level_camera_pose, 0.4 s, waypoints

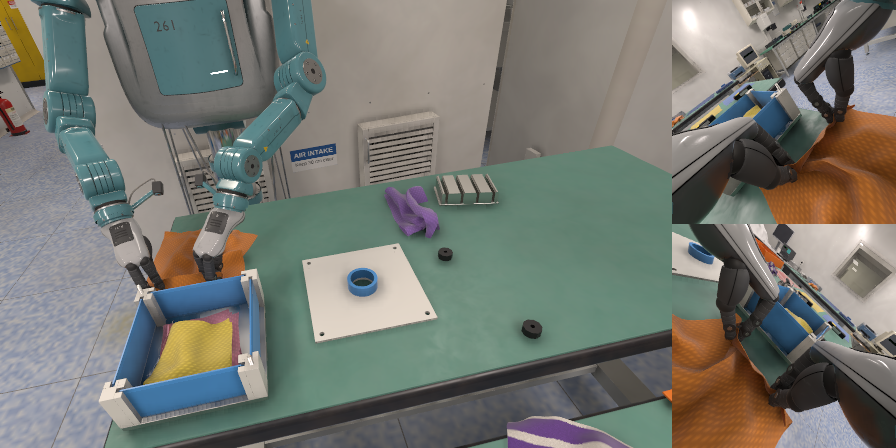R -389 483 522, 8 100 -2, 42 -5 -91, 0, tips 16 39 126, 23 49 125, 4 49 126. L -277 482 536, -17 98 -1, 19 5 98, 0, tips 14 -40 125, 20 -52 126, 4 -50 125. Base. Camera 503, -5 57 82, 100 8 0
R403621380508600498542495409000t500500500i500500500m500500500 L431620384483598499519505598000t500500500i500500500m500500500 B500500500

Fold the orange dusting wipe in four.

R403621381508600498542495409000t501524491i497487495m501492496 L431621386483598498519505598018t502510499i502487500m500488500
